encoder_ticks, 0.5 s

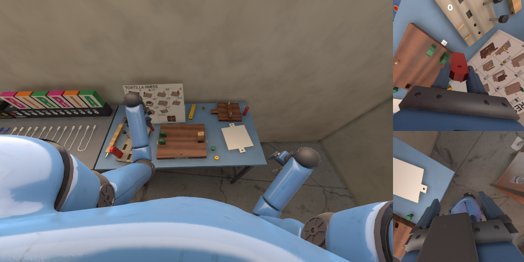R joints 29 -4 130 0 -113 11, 381 -381 200, 21 -11 -97, -64 -77 -5, 94. L joints 20 19 105 0 -113 -69, 530 384 221, 18 7 -98, 74 65 19, 39. Torso joints 808. Base. Camera 99 11 870, 53 8 -84, 16 -99 0
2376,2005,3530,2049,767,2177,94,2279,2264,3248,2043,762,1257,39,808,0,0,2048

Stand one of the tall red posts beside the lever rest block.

2377,2005,3530,2050,767,2176,94,2120,2310,3178,2049,763,1655,30,808,0,0,2048
